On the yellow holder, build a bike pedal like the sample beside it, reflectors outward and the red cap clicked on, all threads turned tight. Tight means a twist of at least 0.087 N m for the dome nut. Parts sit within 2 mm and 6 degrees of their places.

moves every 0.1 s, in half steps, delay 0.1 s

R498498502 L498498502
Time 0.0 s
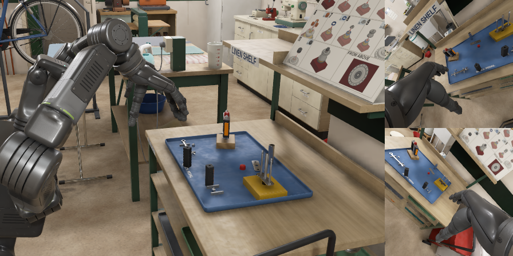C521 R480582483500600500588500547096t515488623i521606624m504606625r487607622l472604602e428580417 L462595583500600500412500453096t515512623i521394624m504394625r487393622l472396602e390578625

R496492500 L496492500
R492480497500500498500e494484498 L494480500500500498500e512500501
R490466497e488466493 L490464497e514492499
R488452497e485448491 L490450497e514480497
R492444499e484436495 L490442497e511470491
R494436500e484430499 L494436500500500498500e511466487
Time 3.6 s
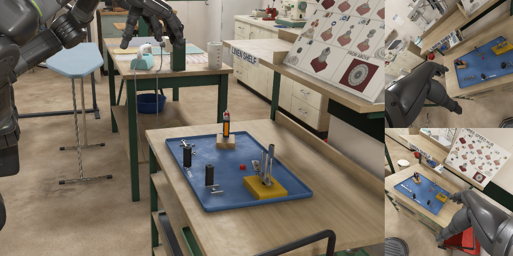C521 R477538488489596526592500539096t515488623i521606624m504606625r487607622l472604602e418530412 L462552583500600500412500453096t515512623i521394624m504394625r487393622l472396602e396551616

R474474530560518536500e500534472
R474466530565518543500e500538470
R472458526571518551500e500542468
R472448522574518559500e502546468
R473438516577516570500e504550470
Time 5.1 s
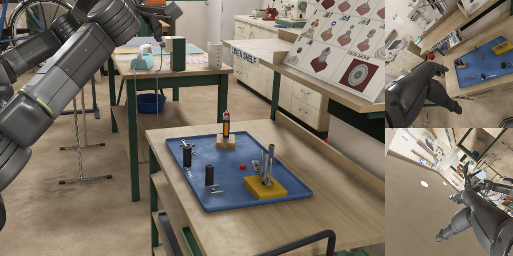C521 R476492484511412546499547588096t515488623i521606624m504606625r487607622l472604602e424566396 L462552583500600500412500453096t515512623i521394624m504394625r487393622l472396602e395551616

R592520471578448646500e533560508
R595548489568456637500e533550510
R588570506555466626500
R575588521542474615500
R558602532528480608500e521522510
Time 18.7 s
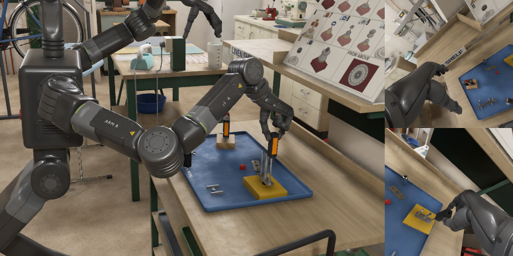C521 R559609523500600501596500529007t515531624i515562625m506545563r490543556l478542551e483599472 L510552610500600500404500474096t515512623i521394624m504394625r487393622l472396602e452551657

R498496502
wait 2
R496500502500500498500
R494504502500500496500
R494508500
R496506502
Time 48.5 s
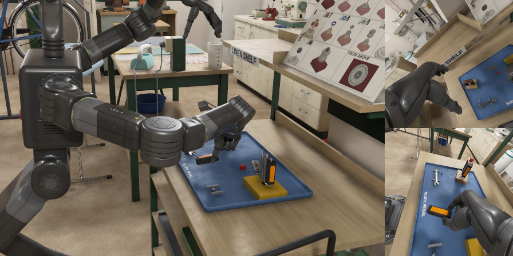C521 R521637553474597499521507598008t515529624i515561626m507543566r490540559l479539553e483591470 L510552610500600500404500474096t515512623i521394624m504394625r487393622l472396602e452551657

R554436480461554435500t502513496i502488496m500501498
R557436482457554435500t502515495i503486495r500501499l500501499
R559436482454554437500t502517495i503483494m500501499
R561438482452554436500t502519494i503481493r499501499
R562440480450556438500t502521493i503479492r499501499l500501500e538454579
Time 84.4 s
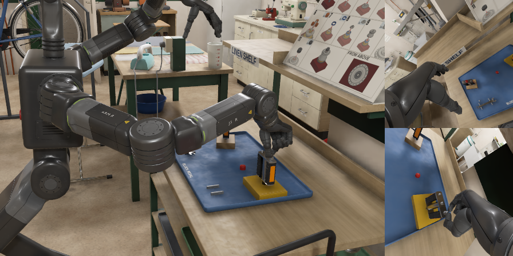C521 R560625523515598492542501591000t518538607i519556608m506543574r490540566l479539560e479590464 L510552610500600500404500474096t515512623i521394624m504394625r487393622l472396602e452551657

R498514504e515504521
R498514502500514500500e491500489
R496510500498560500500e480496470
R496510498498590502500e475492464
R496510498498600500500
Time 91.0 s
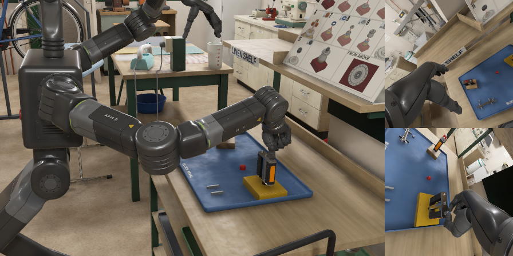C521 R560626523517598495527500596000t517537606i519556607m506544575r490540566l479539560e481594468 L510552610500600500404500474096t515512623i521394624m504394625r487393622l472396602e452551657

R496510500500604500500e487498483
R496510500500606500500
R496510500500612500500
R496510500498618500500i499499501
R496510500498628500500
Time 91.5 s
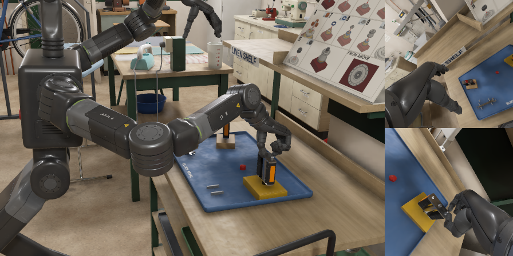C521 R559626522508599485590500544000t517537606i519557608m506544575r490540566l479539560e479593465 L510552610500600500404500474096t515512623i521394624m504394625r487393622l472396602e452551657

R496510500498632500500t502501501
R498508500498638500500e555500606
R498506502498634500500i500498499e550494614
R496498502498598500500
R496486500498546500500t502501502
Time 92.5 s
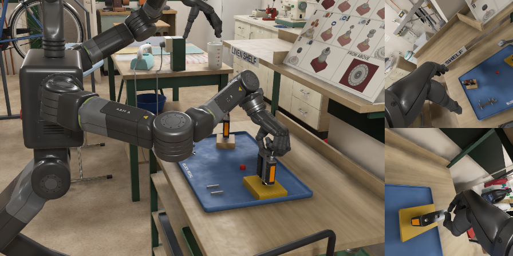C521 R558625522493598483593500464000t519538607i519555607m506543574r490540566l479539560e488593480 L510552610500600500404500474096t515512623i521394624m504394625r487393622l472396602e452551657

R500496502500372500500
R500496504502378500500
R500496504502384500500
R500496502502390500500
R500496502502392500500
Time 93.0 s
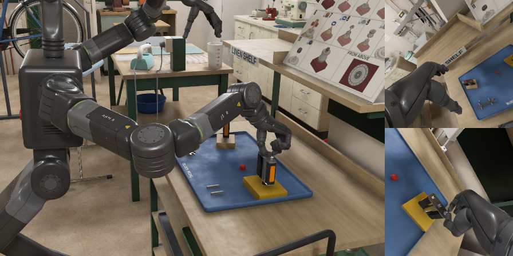C521 R559626523510598485579502561000t518538606i519556607m506543575r490540566l479539560e479594465 L510552610500600500404500474096t515512623i521394624m504394625r487393622l472396602e452551657

R500496504502392500500
R500504504502414500500
R498512504502452498500
R496516502500508498500
R496514500498558500500e476500466
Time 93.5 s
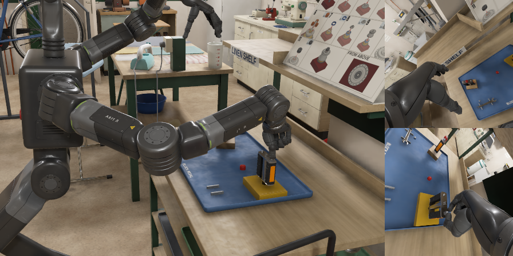C521 R560626523517598497518500598000t518538606i519556607m506543575r490540566l479539560e482596470 L510552610500600500404500474096t515512623i521394624m504394625r487393622l472396602e452551657

R498512500498592502500
R498508500500602500500i500499501
R498508500500602500500e491486485
R496508500500606500500t501501501
R496508500498614500500i500499502
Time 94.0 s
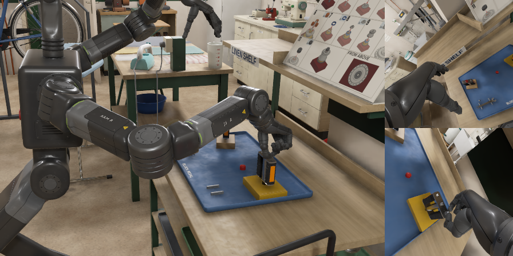C521 R560627523512599487573500569000t517537606i519557607m506544575r490540566l479539560e478594464 L510552610500600500404500474096t515512623i521394624m504394625r487393622l472396602e452551657

R496510500498622498500
R496510500498630498500t502501502
R496510500498634500500e552502592
R496510500498636500500e553496606
R496506500496626500500
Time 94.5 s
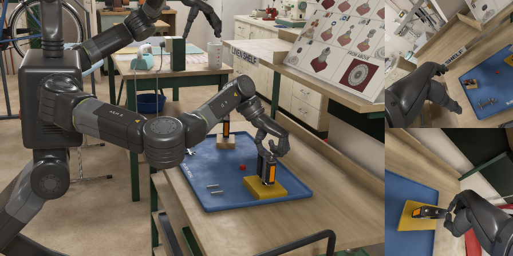C521 R559627522495599484597501477000t517537606i518557609m506544575r490540566l479539560e486593476 L510552610500600500404500474096t515512623i521394624m504394625r487393622l472396602e452551657

R496496500496584498500i500498499
R498486500496526498500
R500488498498456498500i500497498
R498492498500402498500
R496498498500372500500t500501499i500500499
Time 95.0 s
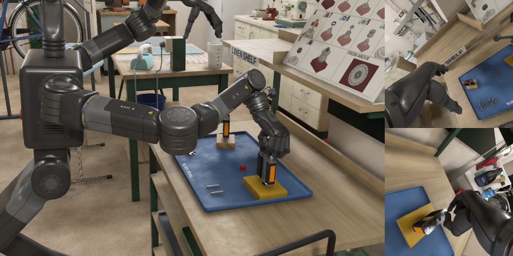C521 R558626523488598487576500435000t518538608i518556609m506543574r490540566l479539560e492592488 L510552610499600500404499474096t515512623i521394624m504394625r487393622l472396602e452551657

R498496500500366500500t500501499
R500498502500370498500t499500499
R500496504502374498500t499499499
R500496502502380498500
R500496502502386498500
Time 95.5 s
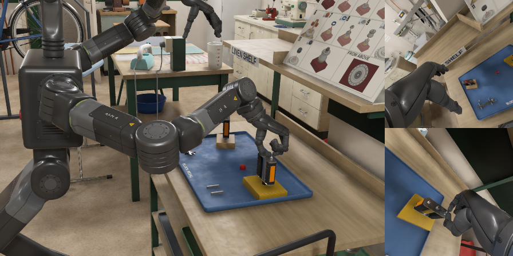C521 R559626522505598483594501533000t518538607i519556608m506544575r490540566l479539560e481594467 L510552610500600500404500474096t515512623i521394624m504394625r487393622l472396602e452551657

R500496502502390498500
R500496504502392500500
R500498504502394500500
R498506504502426498500
R498514502500468498500
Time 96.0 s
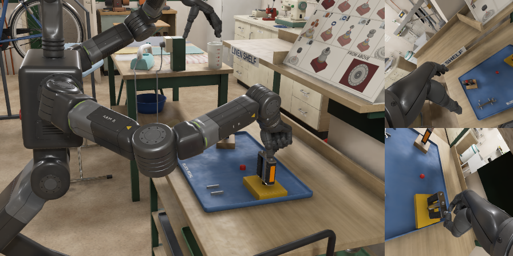C521 R560626523516599494532501595000t518537606i519556608m506544575r490540566l479539560e481595468 L510552610500600500404500474096t515512623i521394624m504394625r487393622l472396602e452551657

R496514500498526500500
R496510500498570500500t500501500e477496464
R496508500498598500500
R496506500500604500500t501501502e482484473
R498506500500604500500
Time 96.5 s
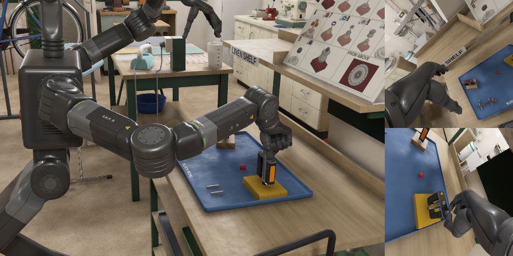C521 R560627523515598490551501586000t516538605i518558608m506544575r490540566l479539560e479595465 L510552610500600500404500474096t515512623i521394624m504394625r487393622l472396602e452551657

R498506502500606498500
R496508502498616498500t502500502i501497499
R498508502498624498500e538498555
R498508502498632498500t502500503
R498508502498636498500
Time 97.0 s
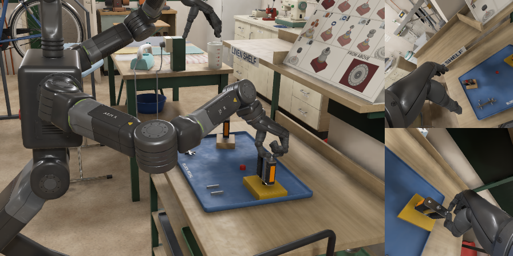C521 R559627522502599483599501514000t517538605i519558609m506544575r490540566l479539560e482593469 L510552610500600500404500474096t515512623i521394624m504394625r487393622l472396602e452551657

R498508502498638498500i500496499
R498502502498614500500i500496498
R498492502496568500500e523490564
R498486500496504500500e504488506
R498490500498438498500t502500502e480492442
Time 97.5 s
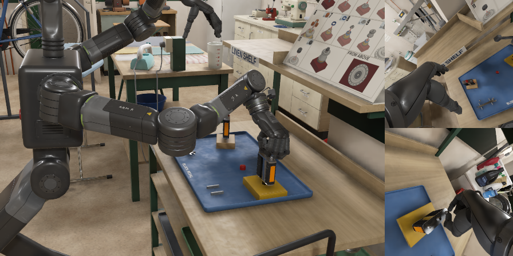C521 R558626523487598488570501429000t517538607i518557609m506544575r490540566l479539560e492592490 L510552610500600500404500474096t515512623i521394624m504394625r487393622l472396602e452551657

R498494498500390498500t501500500i500497498
R496498498500370498500t500500499i500501500
R498496500500366500500t499500498i500502501
R500496502502370500500
R502496504502376500500t499500499
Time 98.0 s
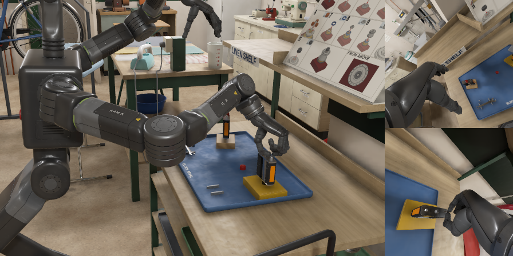C521 R559626522499598482600501499000t519538608i519555607m506543574r490540566l479539560e484592472 L509552610500600500404500474096t515512623i521394624m504394625r487393622l472396602e452551657

R500496504502384498500i499501501
R500496502502392498500i499501501
R500496502502396498500
R500496502502394500500
R500496504502400500500
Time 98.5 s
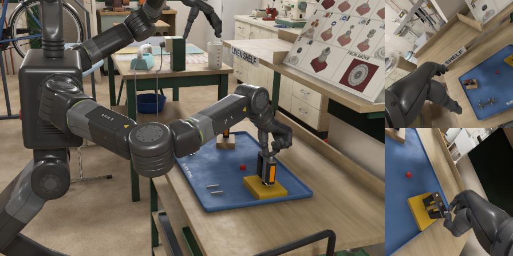C521 R560626523513598488560501580000t518538607i518557608m506544575r490540566l479539560e479593464 L510552610500600500404500474096t515512623i521394624m504394625r487393622l472396602e452551657

R498496504502434498500
R498496504502470498500
hold
hold
hold
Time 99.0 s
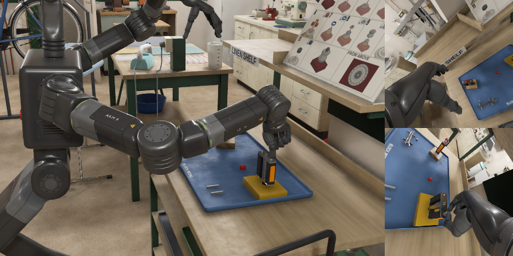C521 R560625523517598497517500598000t518538607i518557608m506544575r490540566l479539560e482594470 L510552610500600500404500474096t515512623i521394624m504394625r487393622l472396602e452551657

hold
R498500502
R498508500498500500500
R496516500498506500500
R496514500498538500500
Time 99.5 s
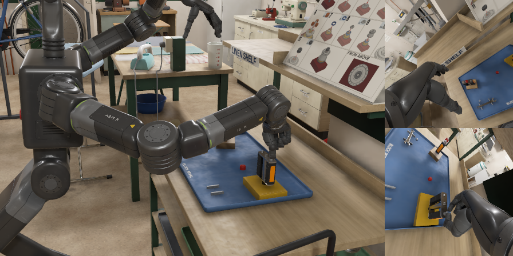C521 R560626523517598497518500598000t518537607i518557608m506544575r490540566l479539560e482595470 L510552610500600500404500474096t515512623i521394624m504394625r487393622l472396602e452551657

R498510500498574500500i500499499
R498508500500598500500
R496508500500604500500
R496508500500604498500
R496508502500610500500t501500502i501497499
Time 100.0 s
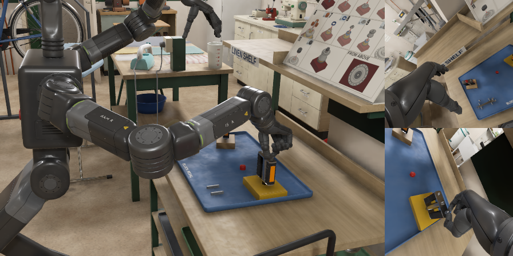C521 R560627522513598488567501575000t517538605i518558608m506544575r490540566l479539560e478594464 L510552610500600500404500474096t515512623i521394624m504394625r487393622l472396602e452551657

R498508502500618500500
R498508502498626500500t501500503
R498508502498630498500
R498508500498634498500t502500503i500496498e553500600
R498508500498636500500
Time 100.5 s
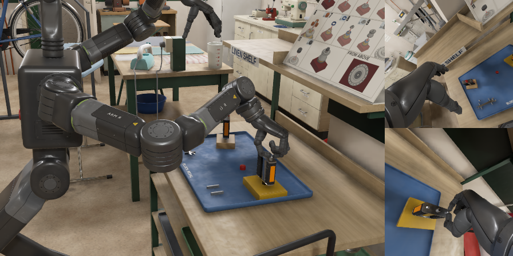C521 R559627522498599483599500488000t517537605i519558609m506544575r490540566l479539560e485595474 L510552610500600500404500474096t515512623i521394624m504394625r487393622l472396602e452551657

R496500500496608500500
R496490502496558502500
R498486500498488500500t502500503
R498492500500426500500i500497498
R496496498500384500500t500500499i500500499
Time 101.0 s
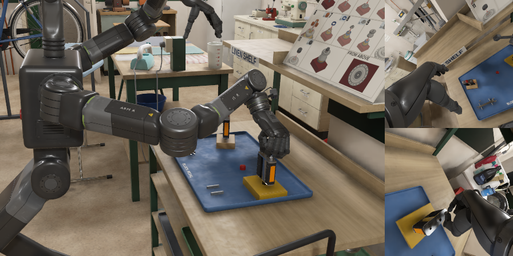C521 R558626523488598487572500431000t518537608i519555607m506543574r490540566l479539560e492594490 L510552610499600500404499474096t515512623i521394624m504394625r487393622l472396602e452551657

R496498498500368500500t499501498i500502501
R498496500500366500500
R500496502500370500500t499500499
R500498504502378500500
R500496504502382500500
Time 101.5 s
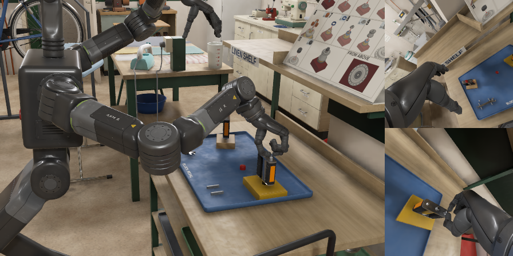C521 R559626522503598482597501523000t518538607i519556607m506544575r490540566l479539560e482595469 L510552610500600500404500474096t515512623i521394624m504394625r487393622l472396602e452551657

R500496502502388500500
R500496502502390500500i499500501
R500496502502392500500
R500500504502410498500
R498510504502446498500
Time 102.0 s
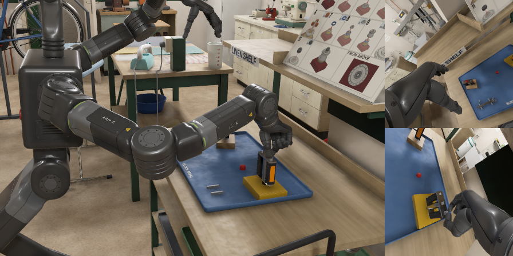C521 R560626523515599492540502592000t518537607i518557608m506544575r490540566l479539560e480596467 L510552610500600500404500474096t515512623i521394624m504394625r487393622l472396602e452551657

R498516502500498498500i500500499e500502498
R496512500498552500500e480498470
R496510498498588500500
R496508500500604500500e476490466
R498508500500604500500i500498499e489488483
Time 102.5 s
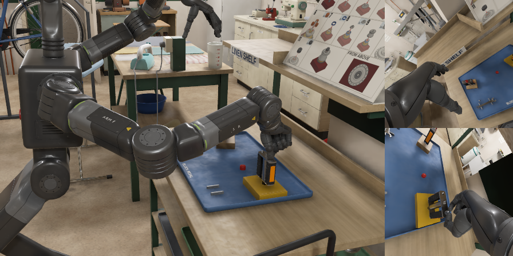C521 R560627523515598491545501589000t517538605i518558608m506544575r490540566l479539560e479596466 L509552610500600500404500474096t515512623i521394624m504394625r487393622l472396602e452551657

R498508502500604500500
R498508502498612498500t501500502i500497499
R496508502498620498500t502500503
R498506502498630498500i501496499
R498506500498634498500e552502590
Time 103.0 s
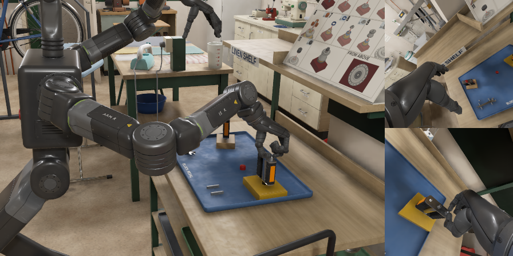C521 R559627522503598483598501522000t517538605i518558608m506544575r490540566l479539560e481594468 L510552610500600500404500474096t515512623i521394624m504394625r487393622l472396602e452551657

R498508502498636498500
R498506502498630498500t502500503
R498496502496588498500i500496498
R498486502496534500500
R500488500498462500500e490490467
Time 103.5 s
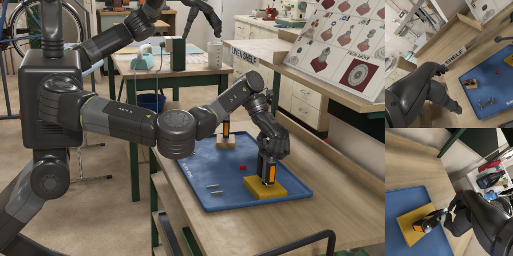C521 R558627523487598488572501430000t517538606i519557609m506544575r490540566l479539560e492594490 L510552610500600500404500474096t515512623i521394624m504394625r487393622l472396602e452551657

R498492498500406500500t501500501e468494413
R496496498500374498500t499500499i500501500e452506390
R496496498500366498500t499501498
R500498502502370498500i500502501
R500498502502374500500t499500499
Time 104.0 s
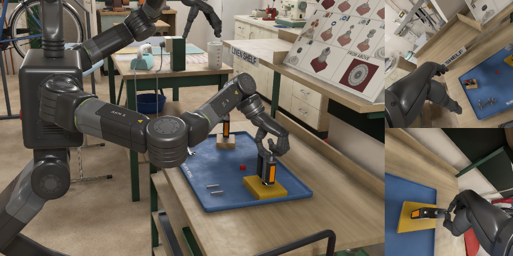C521 R558626522497598482600501491000t518537608i519555607m506543574r490540566l479539560e485594474 L509552610500600500404500474096t515512623i521394624m504394625r487393622l472396602e452551657

R500498504502380500500i499502501
R500496502502384498500
R500496502502388498500
R500496502502392498500
R500496504502394500500i500499500
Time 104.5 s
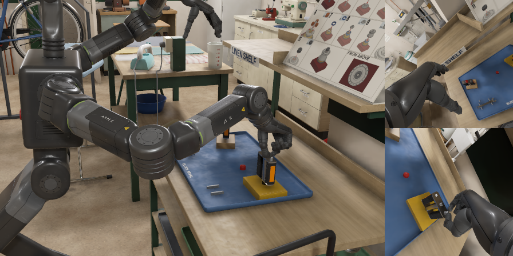C521 R559626522512598488564502577000t517538607i518557608m506544575r490540566l479539560e479595464 L510552610500600500404500474096t515512623i521394624m504394625r487393622l472396602e452551657

R500504504502422498500
R498512504
R496516500498522498500
R496510498498570500500
R496508498498598500500e473490460
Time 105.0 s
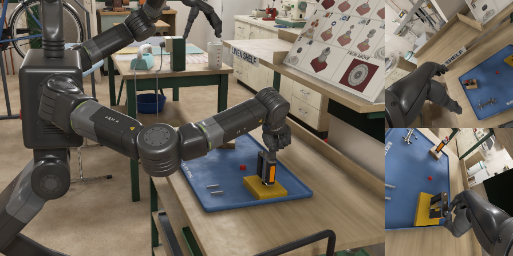C521 R560627523517598496523500597000t517537606i518557608m506544575r490540566l479539560e482596469 L510552610500600500404500474096t515512623i521394624m504394625r487393622l472396602e452551657

R496508500500604500500e482482471
R496508502500604500500t501500502e495484490
R496508502500608500500t502500502
R496508502498614500500i500498499
R496508502498624498500
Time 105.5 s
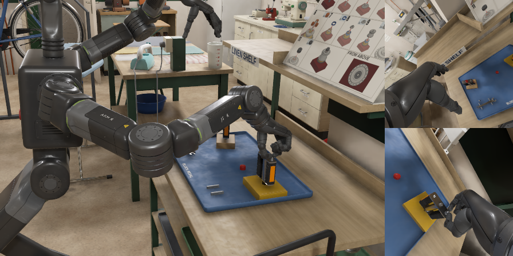C521 R559627522508599485586501551000t516538605i518558609m506544575r490540566l479539560e479593465 L510552610500600500404500474096t515512623i521394624m504394625r487393622l472396602e452551657

R498508502498630498500i500497498
R498508502498634498500t502499503e553504598
R498508502498638498500i501497498e552498612
R498502502496616498500
R498490502496570498500t503500503i501496498
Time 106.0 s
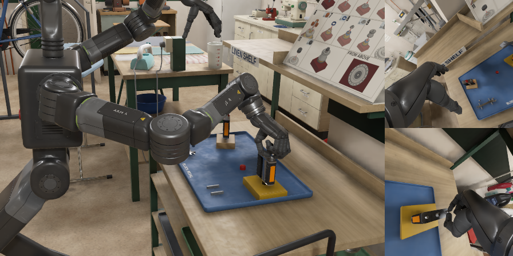C521 R558627522491599486587501451000t517538605i518557608m506544575r490540566l479539560e490594483 L509552610500600500404500474096t515512623i521394624m504394625r487393622l472396602e452551657

R498486500496504498500
R500490500498436498500
R498494498500390500500t500500501i500499500
R496496498500368500500t499501499i499502501
R498496500500368500500
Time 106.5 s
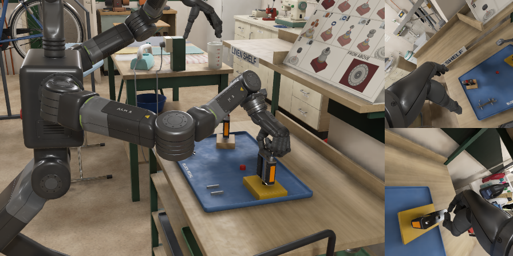C521 R559626522492598484590500457000t520537609i519554606m506544575r490540566l479539560e489593482 L510552610500600500404500474096t515512623i521394624m504394625r487393622l472396602e452551657

R500496502502370498500t498500498
R502498504502376500500i500501501
R500496502502382500500
R500496502502388500500
R500496502502392498500
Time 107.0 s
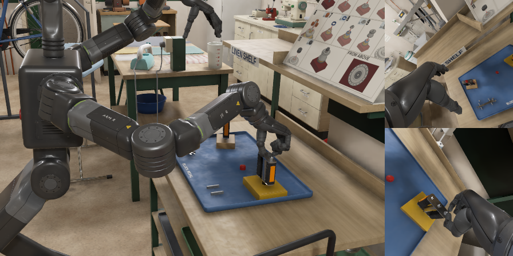C521 R559626522508598484583502556000t517537607i519556608m506544575r490540566l479539560e479594465 L510552610500600500404500474096t515512623i521394624m504394625r487393622l472396602e452551657

R500496502502392498500
R498496504502402498500
R498496504502436500500
hold
hold
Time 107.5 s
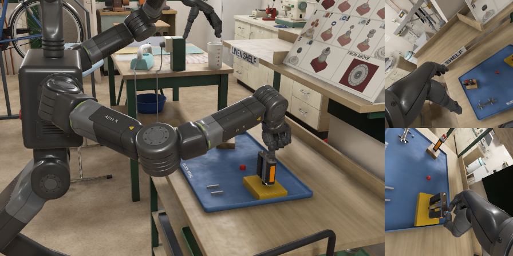C521 R560626523517598496519500598000t517537607i519556608m506544575r490540566l479539560e482596470 L510552610500600500404500474096t515512623i521394624m504394625r487393622l472396602e452551657

hold
R498506502
R500514504500506498500
R500514504500538498500e486502477
R498508500498574500500e475496462
